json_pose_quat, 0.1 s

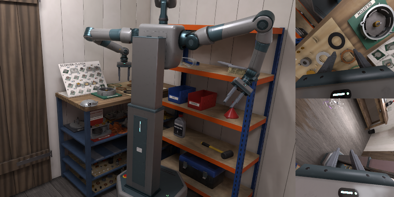R 16 -529 1027, -64 30 -71, -31 74 60, 42. L 264 523 983, 0 0 -100, -75 66 0, 72. Base. Camera -1506 -943 1470, 80 54 -28, 57 -82 4
{"right": {"position": [0.016, -0.529, 1.027], "rotation": [0.287, 0.257, -0.887, -0.255], "gripper": 0.042}, "left": {"position": [0.264, 0.523, 0.983], "rotation": [0.001, 0.411, -0.911, 0.000], "gripper": 0.072}, "base": [0.000, 0.000, 0.000]}

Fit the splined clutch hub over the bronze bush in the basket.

{"right": {"gripper": 0.043}, "left": {"position": [0.332, 0.503, 0.973], "rotation": [0.001, 0.411, -0.912, 0.000]}}
